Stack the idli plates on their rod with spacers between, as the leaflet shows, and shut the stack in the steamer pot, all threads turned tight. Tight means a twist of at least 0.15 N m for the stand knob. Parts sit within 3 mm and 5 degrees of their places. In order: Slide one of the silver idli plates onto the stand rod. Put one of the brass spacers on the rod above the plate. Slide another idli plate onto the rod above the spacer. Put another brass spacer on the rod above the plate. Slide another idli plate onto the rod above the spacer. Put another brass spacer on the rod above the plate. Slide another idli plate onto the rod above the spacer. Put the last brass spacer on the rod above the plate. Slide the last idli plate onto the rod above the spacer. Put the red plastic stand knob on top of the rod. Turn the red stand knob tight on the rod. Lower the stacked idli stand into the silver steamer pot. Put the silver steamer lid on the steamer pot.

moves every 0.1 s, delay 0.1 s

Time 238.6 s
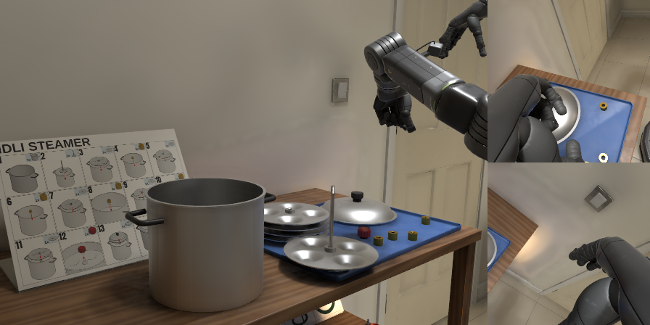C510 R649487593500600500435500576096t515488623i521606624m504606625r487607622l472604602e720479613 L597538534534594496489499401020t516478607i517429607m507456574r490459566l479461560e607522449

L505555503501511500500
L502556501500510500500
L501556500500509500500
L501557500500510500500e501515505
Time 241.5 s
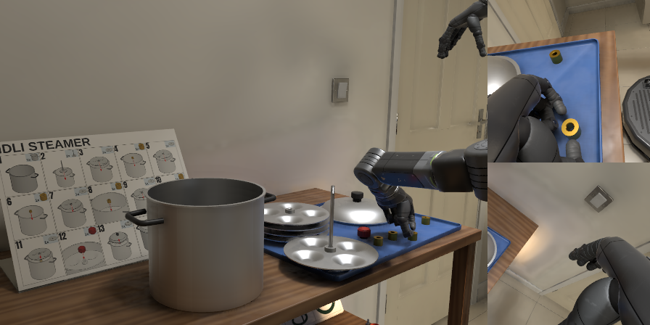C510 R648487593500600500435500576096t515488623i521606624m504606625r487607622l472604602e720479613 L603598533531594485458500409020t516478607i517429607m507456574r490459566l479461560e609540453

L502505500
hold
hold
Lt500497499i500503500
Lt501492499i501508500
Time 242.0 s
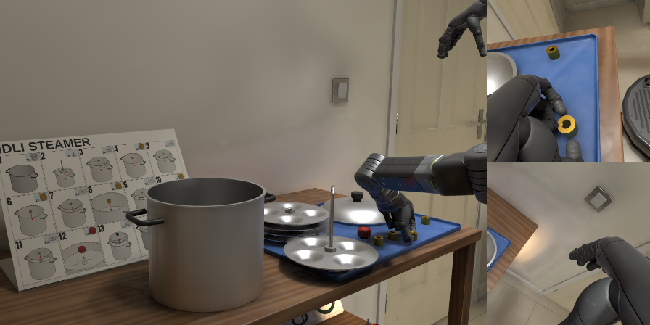C510 R648487593500600500435500576096t515488623i521606624m504606625r487607622l472604602e720479613 L603601533531594485458500409020t516478607i517429607m507456574r490459566l479461560e610541453

Lt501494500i500501500
Lt501497499i501502499m500500499r500500499l500500499
Lt500501500i500504500m499500500r500501500l501500500
Lt500499500i500504500
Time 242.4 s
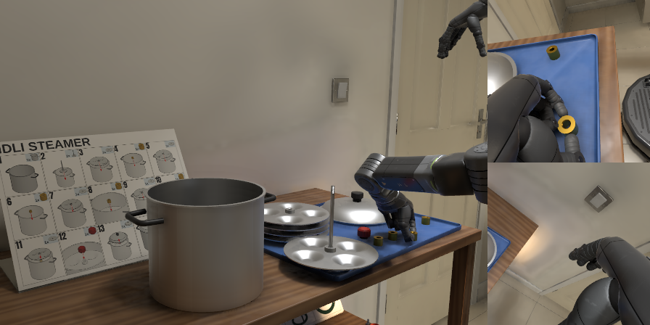C510 R648487593500600500435500576096t515488623i521606624m504606625r487607622l472604602e720479613 L603601533531594485458500409012t517471606i517432607m507456574r490459566l479461560e610541453

Lt500498501i500504501
Lt500497500i500503500
Lt500499500i500501500r500499500
Lt501497498i501504498m501500499r500499499l500500499
Lt501493497i502508496m501500497r500500497l500500497
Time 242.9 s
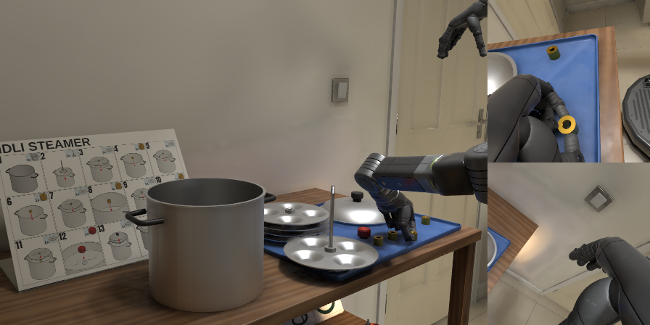C510 R648487593500600500435500576096t515488623i521606624m504606625r487607622l472604602e720479613 L603601533531594485458500409009t517470607i518436608m506456574r490460566l479461560e610541453

Lt501491496i502510495r500500497
L501498500m500500497r500500497l501500497
L501492500t501490496i501510495m500500497r500500497l501499497
L500485499500499500500m500500497r500500497
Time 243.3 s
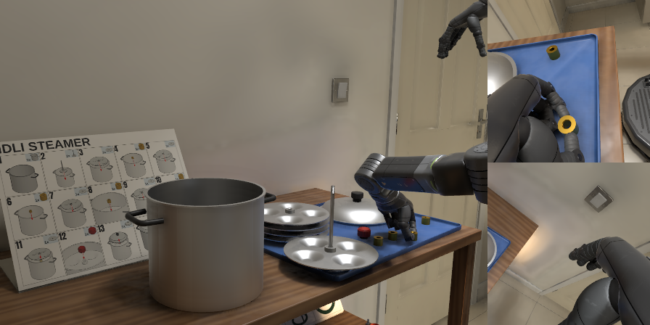C510 R648487593500600500435500576096t515488623i521606624m504606625r487607622l472604602e720479613 L603601533531594485458500409008t518470606i518437608m507456571r490460563l479461557e610541453

L494476495500497500500m500500497r500500497l500500498
L486470490500494500500m500500497r500500497l500500498
L475464483500490500500
L468461478500488500500m500500497r499499498l500499498
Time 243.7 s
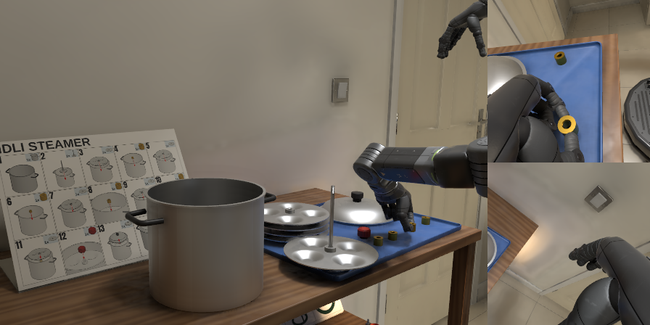C510 R648487593500600500435500576096t515488623i521606624m504606625r487607622l472604602e720479613 L600593532532594487461500408008t518469606i518437608m507456567r491460559l479460553e610537451

L464459474500486500500
L464459474500486500500
L463459474500485500500m500499498r500499499l500499499
L463459475500486500500
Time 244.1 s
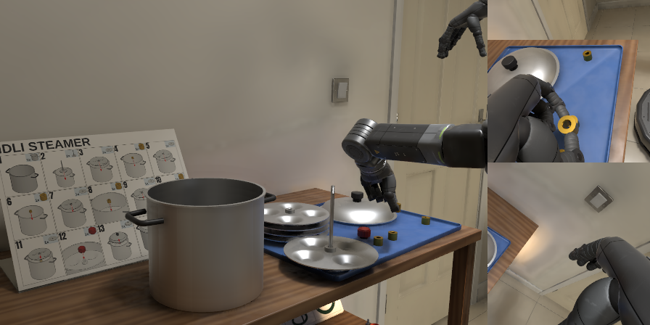C510 R648487593500600500435500576096t515488623i521606624m504606625r487607622l472604602e720479613 L587578522534594493479500402008t518469606i518437608m507456564r490459557l479459552e611528444

L463459475500486500500
L464460475499486500500r500499499
L463461473499485500500
L461464472500485501500
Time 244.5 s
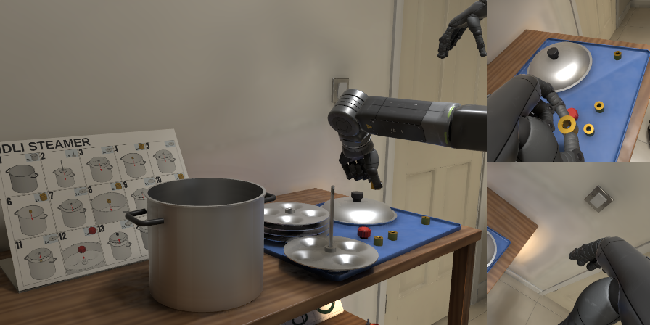C510 R649487593500600500435500576096t515488623i521606624m504606625r487607622l472604602e720479613 L572562512535594500498500400008t518469606i518437608m507455562r490458556l478459551e612522441

L457472470500485501500
L455482469499484500500
L456494470499485500500e489502521
L459503473499486500500
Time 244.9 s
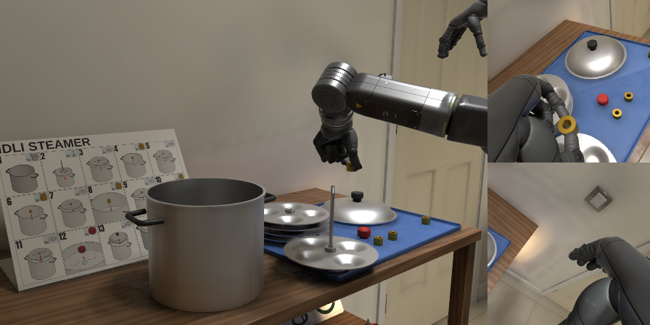C510 R649487593500600500435500576096t515488623i521606624m504606625r487607622l472604602e720479613 L555551500534594507520500402008t518469606i518437608m507455562r490458556l478459551e610522444

L470506479499490501500
L482506487499494501500
L492504494
hold
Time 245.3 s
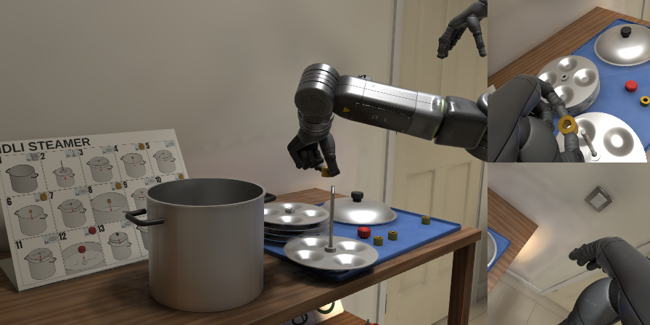C510 R648487593500600500435500576096t515488623i521606624m504606625r487607622l472604602e720479613 L542553491533594512534500406008t518469606i518437608m507455562r490458556l478459551e606522451

hold
hold
hold
L508500502
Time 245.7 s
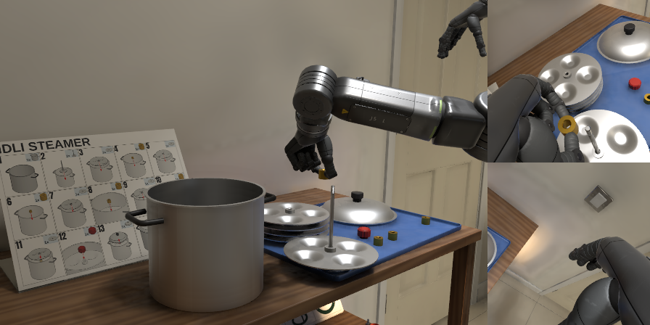C510 R649487593500600500435500576096t515488623i521606624m504606625r487607622l472604602e720479613 L541553491532594511534500406008t518469606i518437608m507455562r490458556l478459551e606522452

L513502503
L515505503
L513508503
L508509502
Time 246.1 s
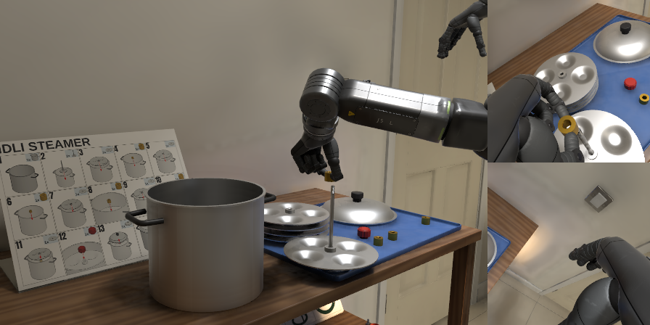C510 R648487593500600500435500576096t515488623i521606624m504606625r487607622l472604602e720479613 L545555492532594511534499406008t518469606i518437608m507455562r490458556l478459551e608522447

L504509501
L501512501
L501517500
L501525500
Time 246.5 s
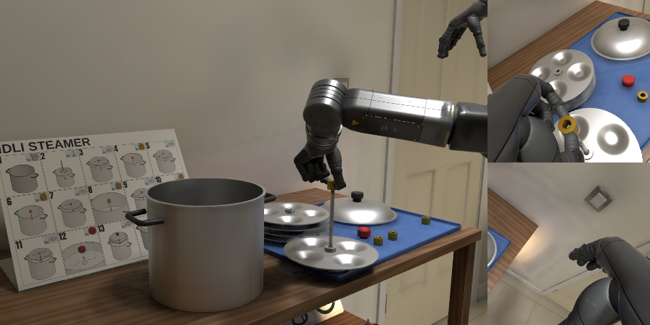C510 R649487593500600500435500576096t515488623i521606624m504606625r487607622l472604602e720479613 L546560492532594511534500406008t518469606i518437608m507455562r490458556l478459551e610523444

L502531500
L502535500
L502535500
L501535500
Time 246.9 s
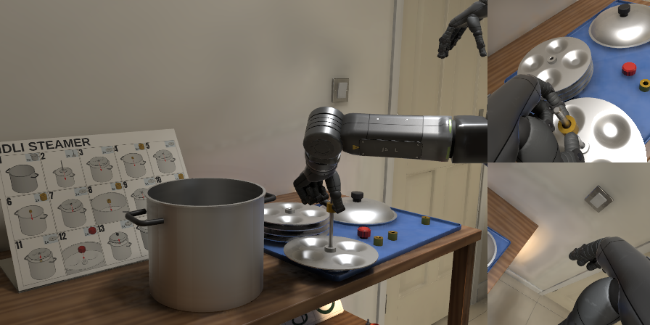C510 R649487593500600500435500576096t515488623i521606624m504606625r487607622l472604602e720479613 L546573492532594511534500406008t518469606i518437608m507455562r490458556l478459551e610526444

L501534500
L502531500
L502525500
L502517500
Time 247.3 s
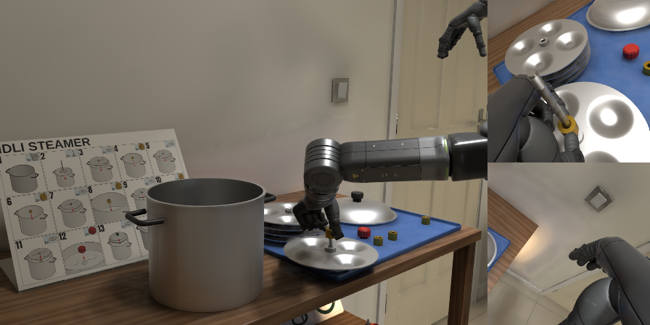C510 R648487593500600500435500576096t515488623i521606624m504606625r487607622l472604602e720479613 L546586492532594512534500406008t518469606i518437608m507455562r490458556l478459551e610531446

L501509500
L501503500
hold
L502499500
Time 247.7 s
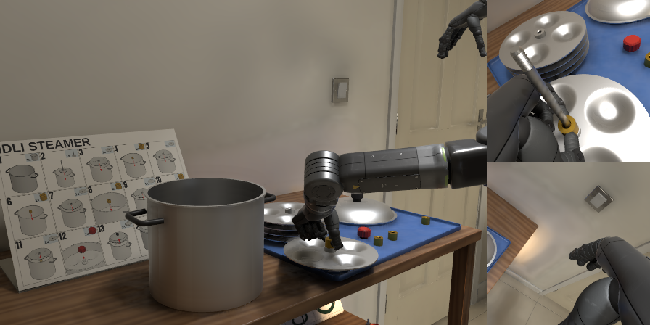C510 R649487593500600500435500576096t515488623i521606624m504606625r487607622l472604602e720479613 L546590492532594511534500406008t518469606i518437608m507455562r490458556l478459551e610533448

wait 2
Lt500495498i501506498
Lt500501500i500501500
Li500499500
Lt500502500i500498500
Lt500502500i500497500
Lt500503501i500497500
Lt500503500i500497500m500500501r500500501l500500501
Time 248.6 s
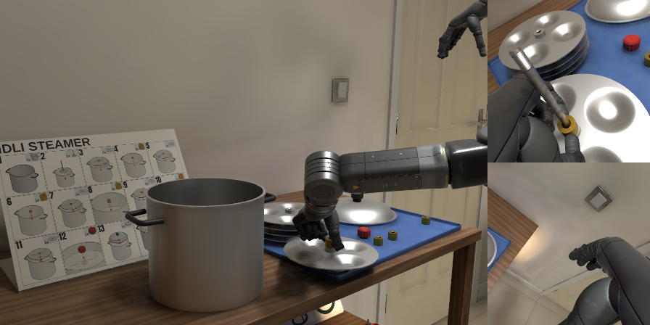C510 R648487593500600500435500576096t515488623i521606624m504606625r487607622l472604602e720479613 L546591492532594511534500406012t518472606i518434608m507455562r490458556l478459551e610533447

Lm500501505r500500503l500501503
Lm500501506r500501504l501503504
Lt499500500m500500506r500502507l501502505
L499496499t499503500i499496500m500500506r500501505
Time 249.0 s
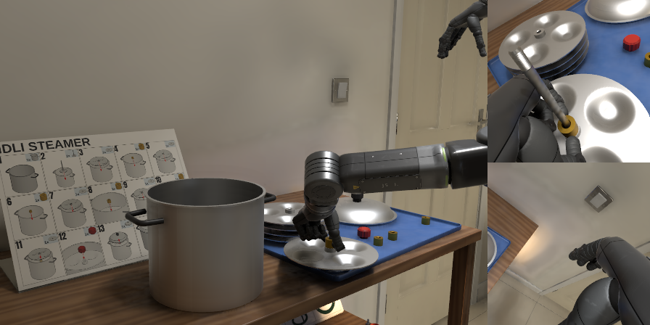C510 R649487593500600500435500576096t515488623i521606624m504606625r487607622l472604602e720479613 L546591492532594511534500406015t518474606i518432608m507456568r490459560l479461554e610533447

L495492498m500500505r500500504l500500502
L489485497r500500502l500500502
L483475496500499500500t500501500m500500502r500500502
L484464500500497500500l500500502
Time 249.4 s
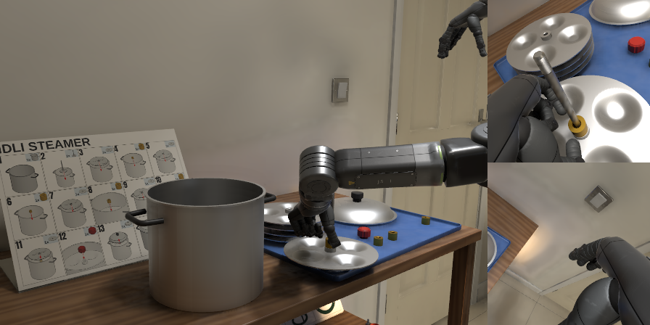C510 R649487593500600500435500576096t515488623i521606624m504606625r487607622l472604602e720479613 L542587491532594512534500406020t517477606i517428608m507456573r490460565l479461558e608533451

L489453506500494500500
L495446511500492500500e501480491
L498443513500491500500
L499442514500491500500
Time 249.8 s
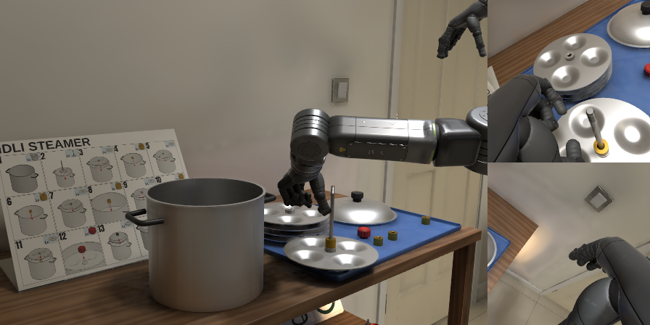C510 R648487593500600500435500576096t515488623i521606624m504606625r487607622l472604602e720479613 L537569494531594514542500409020t517478606i517428608m507456574r490460566l479461559e606528454

L499443515500490500500
L498444516500490500500
L498445518500490500500
L497449524500490500500
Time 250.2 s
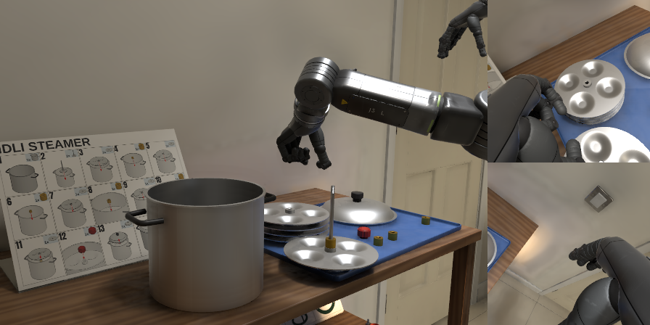C510 R649487593500600500435500576096t515488623i521606624m504606625r487607622l472604602e720479613 L536547500529594518554500416020t517478606i517428608m507456574r490460566l479461559e606521452

L495455532500490501500
L492464542500489501500
L491477549500489500500
L490491553500489500500
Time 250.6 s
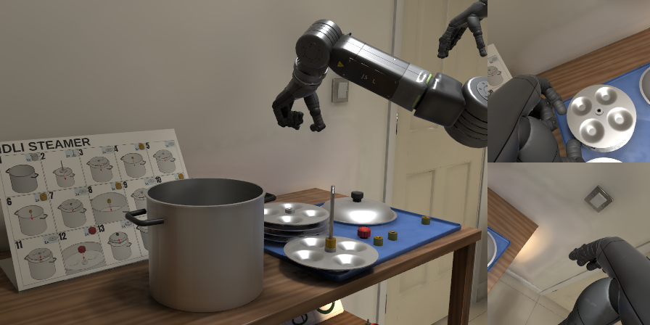C510 R649487593500600500435500576096t515488623i521606624m504606625r487607622l472604602e720479613 L532531513526594522566500425020t517478606i517428608m507456574r490460566l479461559e603517461

L489503554500489500500e495497532
L491517549500488501500
L493532538500488501500
L496545524501488501500
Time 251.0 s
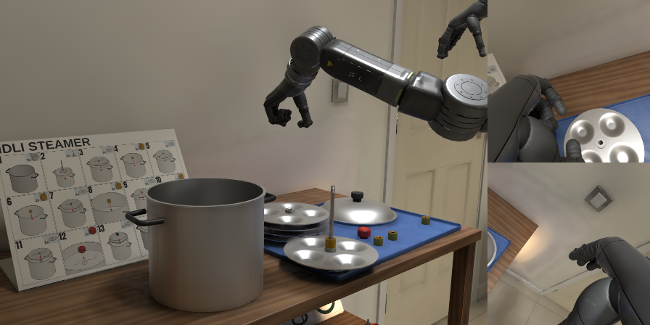C510 R648487593500600500435500576096t515488623i521606624m504606625r487607622l472604602e720479613 L528534534522594525576499436020t517478606i517428608m507456574r490460566l479461559e600516473

L499553512501489500500
L501555503501490500500
L502556500500490500500
L502554500500491501500
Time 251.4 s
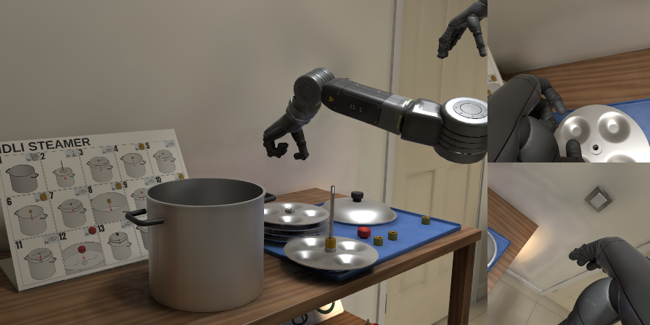C510 R648487593500600500435500576096t515488623i521606624m504606625r487607622l472604602e720479613 L526555538519594529585500447020t517478606i517428608m507456574r490460566l479461559e601526470

L503551500500492501500
L502540499500493500500e504511493
L501528499500495500500
L501514500500497500500
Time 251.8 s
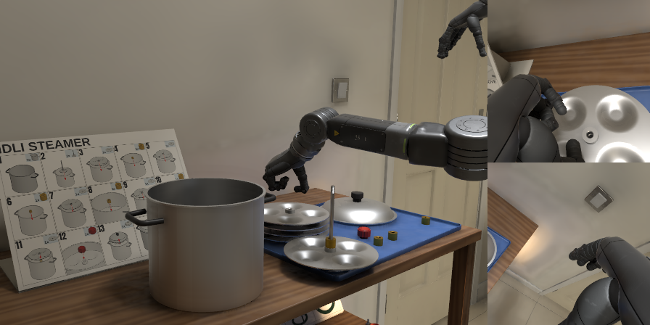C510 R648487593500600500435500576096t515488623i521606624m504606625r487607622l472604602e720479613 L526574538515594531590499457020t517478606i517428608m507456574r490460566l479461559e603533466

hold
hold
hold
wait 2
L503502502500499501500
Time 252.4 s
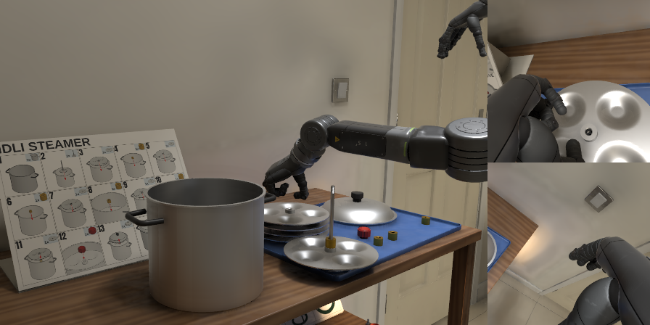C510 R648487593500600500435500576096t515488623i521606624m504606625r487607622l472604602e720479613 L526577538515594531591499458020t517478606i517428608m507456574r490460566l479461559e604534465

L504507505500497501500
L506514508500495500500
L506519510500494500500
L506519509500495500500
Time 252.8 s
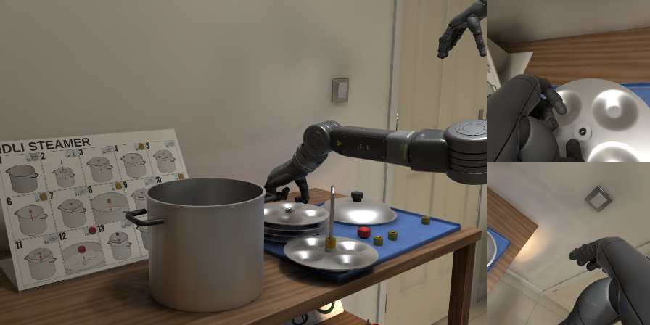C510 R648487593500600500435500576096t515488623i521606624m504606625r487607622l472604602e720479613 L527581541513594531593500462020t517478606i517428608m507456574r490460566l479461559e604535465

L504515506500497500500
L503512503500498500500
L502510501
L502505500
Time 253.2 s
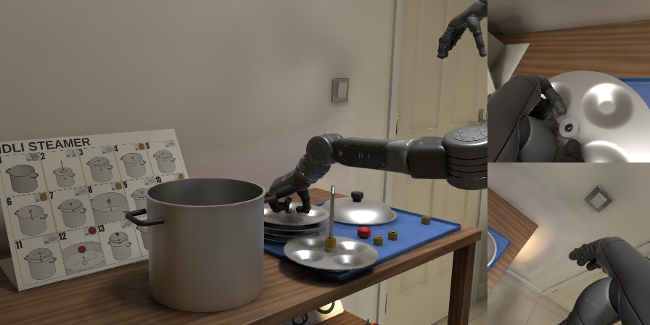C510 R648487593500600500435500576096t515488623i521606624m504606625r487607622l472604602e720479613 L528588543512594532594500466020t517478606i517428608m507456574r490460566l479461559e604538467

hold
hold
Lt500498500i500503500
Lt501492500i501508500
Lt500488501i501512501
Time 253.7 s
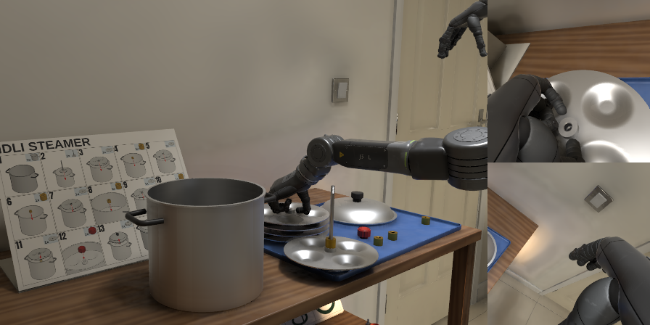C510 R649487593500600500435500576096t515488623i521606624m504606625r487607622l472604602e720479613 L528588543511594532594500467020t517477606i517429607m507456574r490460566l479461559e604538467

Li501507501
Lt499500501i500499500
Lt499499497i501506496m500500499r500500499l500500499
Lt500493495i502512493m500500497r500500497l501500497
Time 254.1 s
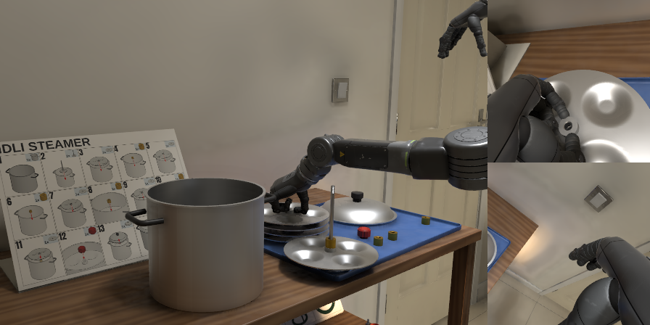C510 R649487593500600500435500576096t515488623i521606624m504606625r487607622l472604602e720479613 L528588543511594532594500467010t518470607i518436609m507456574r490460566l479461559e604538467

Lt501488494i503516491
L502500500i503515493m500500497r500500497l501499497
L502496500t501485494i503518492m500500497r500500497l501499497
L502489499m500500497
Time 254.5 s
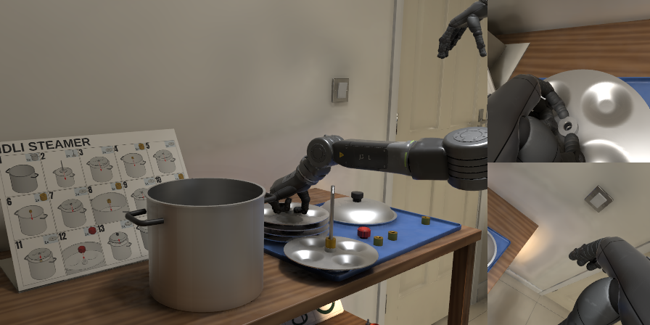C510 R649487593500600500435500576096t515488623i521606624m504606625r487607622l472604602e720479613 L528588543511594532594500466010t518471606i518436607m507456571r490460563l479461556e604538467

L503478496500501500500t500485493m500500497r500500497l500500498
L504469490
L507460483501502500500t505484492i493515490m500500497r500499497l500500498
L509454476501503500500
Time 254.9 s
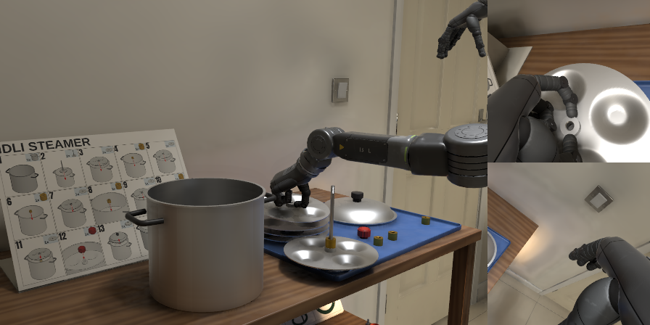C510 R648487593501600500435500576096t515488623i521606624m504606625r487607622l472604602e720479613 L529582542512594532594500466007t515470607i529440608m507456567r491460559l479460553e604536464

L510451472500504500500i496517488m500500497l500499499
L511451471500504500500i503517489r499499498l500499499
L511453469500504500500
L512454467500504500500t500485490m500499499r499499499l500499499
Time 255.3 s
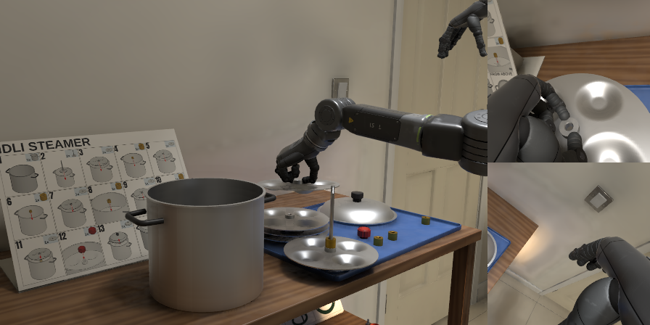C510 R649487593500600500435500576096t515488623i521606624m504606625r487607622l472604602e720479613 L532564531513594532592500462009t521470608i518438609m507456564r490459557l479459552e606528454

L514459461500505500500
L515467457500505500500
L517479451500505499500
L518489449500505499500
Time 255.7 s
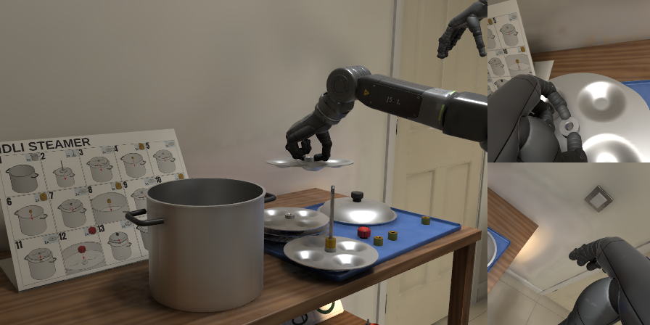C510 R648487593500600500435500576096t515488623i521606624m504606625r487607622l472604602e720479613 L537549517514594531590500456009t520471607i519438609m507455563r490458556l478458551e611519441

L517498450500504500500e526469465
L515503456500503500500
L511505469
L507504480500501500500
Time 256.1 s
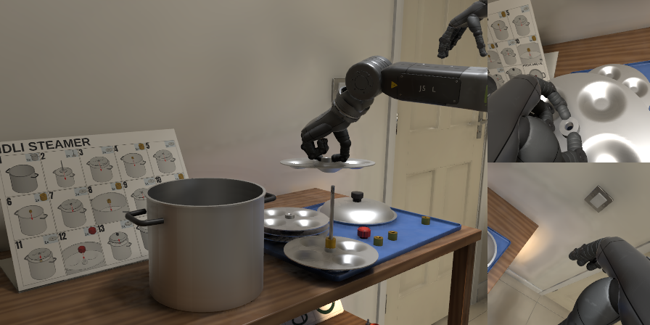C510 R649487592500600500435500576096t515488623i521606624m504606625r487607622l472604602e720479613 L544547498516594530587500451009t520471607i519438609m507455563r490458556l478458551e622508428

L504502491500501500500
hold
hold
hold
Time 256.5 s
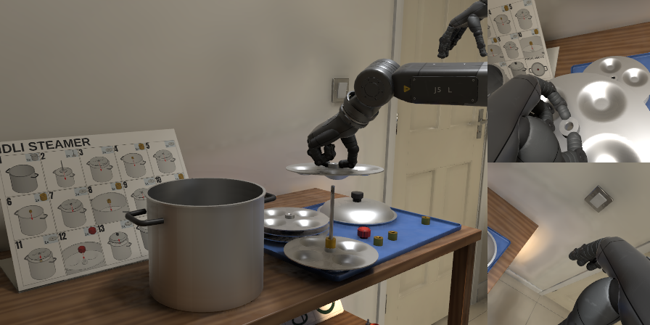C510 R649487593500600500435500576096t515488623i521606624m504606625r487607622l472604602e720479613 L546549493517594530587500450009t520471607i519438609m507455563r490458556l478458551e625505425

hold
L501501501500502500500
L501503501500505500500
L500506501500507500500
L500507501500508500500
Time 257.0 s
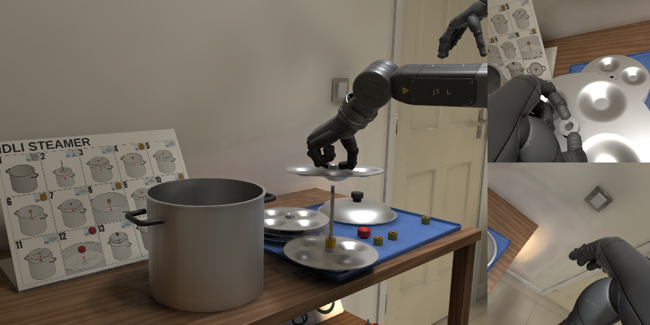C510 R649487593500600500435500576096t515488623i521606624m504606625r487607622l472604602e720479613 L546550493518594529585500448009t520471607i519438609m507455563r490458556l478458551e624506425

L500509501500509500500
L500509500500510500500
L500509500500508500500
L501509500500505500500
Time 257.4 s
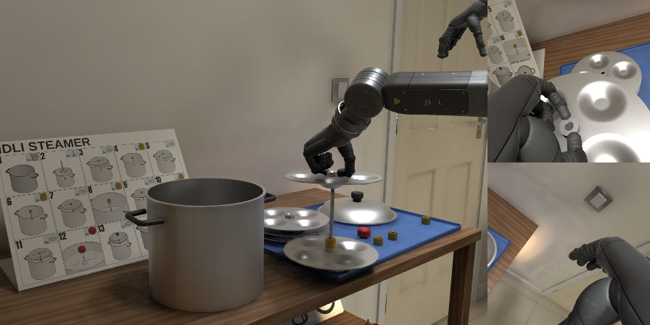C510 R649487593500600500435500576096t515488623i521606624m504606625r487607622l472604602e720479613 L545554493521594527578500438009t520471607i519438609m507455563r490458556l478458551e622508427

L501508500
L502508500
L501508500
L501510500
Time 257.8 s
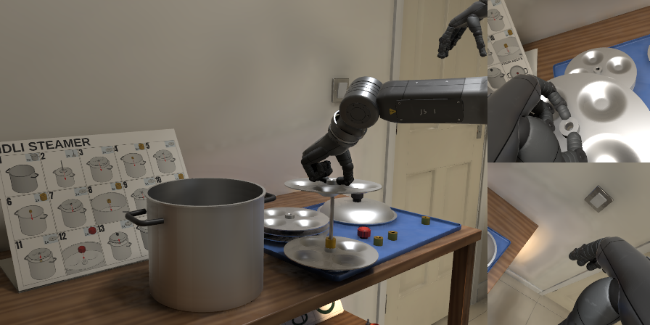C510 R649487593500600500435500576096t515488623i521606624m504606625r487607622l472604602e720479613 L545558492523594526576500435009t520471607i519438609m507455563r490458556l478458551e621509428

L501517501
L501525500
L501531500
L501533500
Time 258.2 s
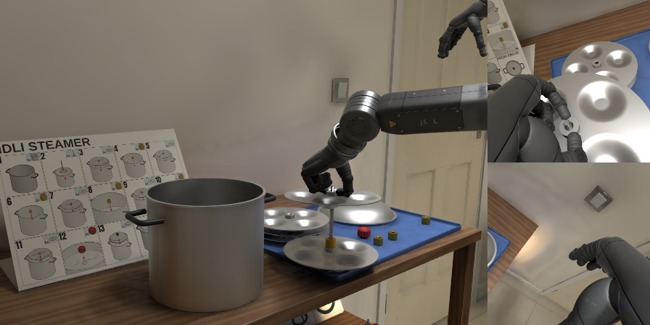C510 R649487593500600500435500576096t515488623i521606624m504606625r487607622l472604602e720479613 L545565493523594526576500435009t521471607i519438609m507455563r490458556l478458551e620510429

L501534500
L501533500
L501528500
L501522500
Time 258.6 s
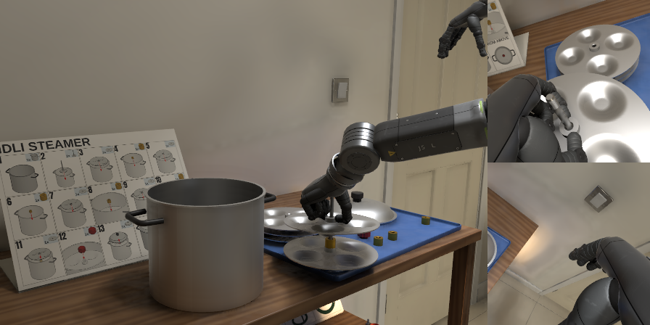C510 R649487593500600500435500576096t515488623i521606624m504606625r487607622l472604602e720479613 L545579492523594526576500435009t521471607i519438609m507455563r490458556l478458551e618513431

L502515501t499485491r500499500
L501508500
L501503500
hold
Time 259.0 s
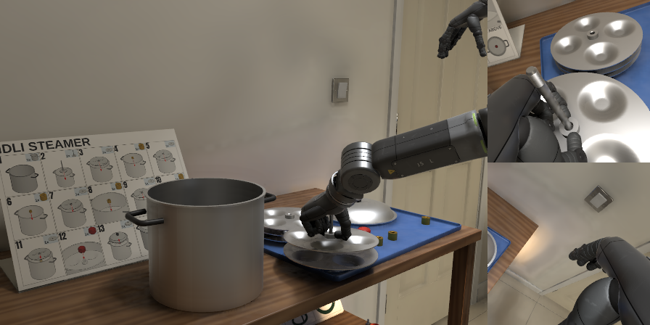C510 R648487593500600500435500576096t515488623i521606624m504606625r487607622l472604602e720479613 L545586493522594526576500435009t520471607i519438609m507455563r490457556l478458551e617514432

hold
hold
L501499500
hold
hold
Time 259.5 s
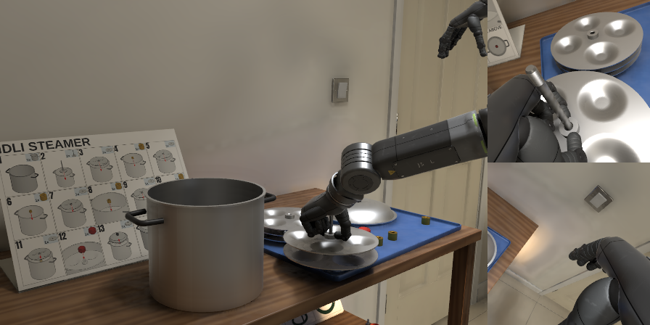C510 R649487593500600500435500576096t515488623i521606624m504606625r487607622l472604602e720479613 L545586492522594526576500435009t520471607i519438608m507455563r490457556l478458551e617515432

hold
Lt499487493i502515492
Lt499494497i500507497
L501499501t500501500i499500500
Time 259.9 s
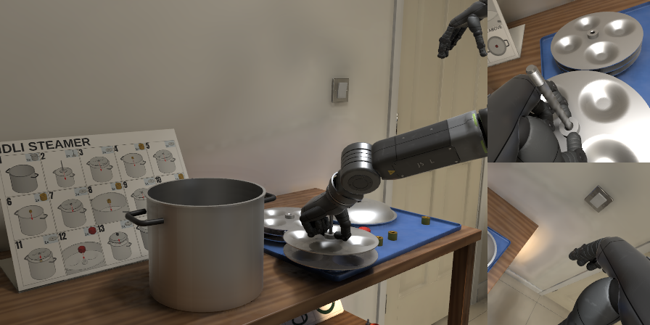C510 R649487592500600500435500576096t515488623i521606624m504606625r487607622l472604602e720479613 L545586492522594526576500435009t520471607i521438609m507455563r490457556l478458551e617515432

Li499499500
Lt501502500i500498500
Lt500503500i500498500
Lt499505500i499495499m500500501
Lt498504499i499494499m500501505r500500503l500501501
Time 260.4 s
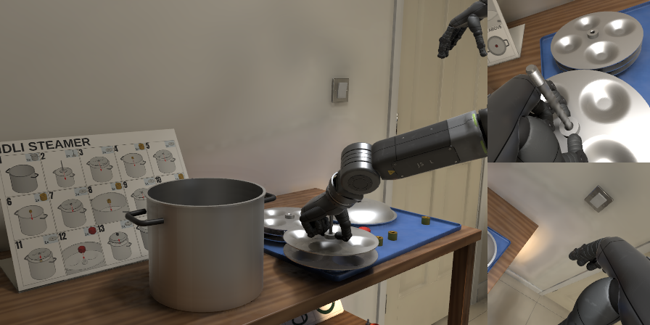C510 R649487592500600500435500576096t515488623i521606624m504606625r487607622l472604602e720479613 L545586492522594526576500435013t520473607i519435609m507455563r490457556l478458551e617515432

Lt498501499i498496499m500500506r500501504l501502505
Lm500500506r500504505l500501504
L501498500t499501500i499498500m500500506r500502505l500501503
L499496497t499502500r500499504l500500502
